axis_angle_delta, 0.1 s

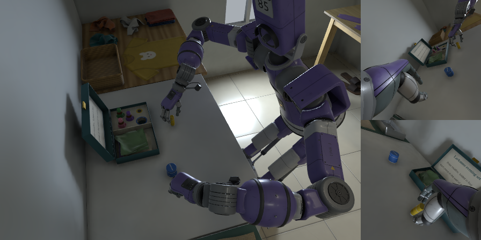R 475 -172 58, 0 0 -100, 91 42 0, 41, tips 15 19 125, 24 75 126, 7 75 125, -10 41 66. L 555 289 188, 15 -21 -97, -55 79 -26, 13, tips 15 -27 124, 15 -67 126, 6 -44 74, -10 -40 66. Base. Camera 640 713 971, -15 -68 -72, -96 27 -5

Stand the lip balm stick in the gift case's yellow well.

right position: 0.1 0.0 0.0; rotation: 0.11 -0.90 -0.43 0.1; gripper: 3.2; thumb: 0.0 0.7 0.0; index: 0.0 -0.7 0.0; middle: 0.0 -0.5 0.0; ring: 0.0 0.0 0.0
left position: 0.0 0.0 0.0; gripper: 1.4; thumb: 0.0 0.0 -0.1; index: 0.0 -0.1 0.0; middle: 0.0 0.0 -0.1; ring: 0.0 0.1 0.0
base: 0.0 0.0 0.0
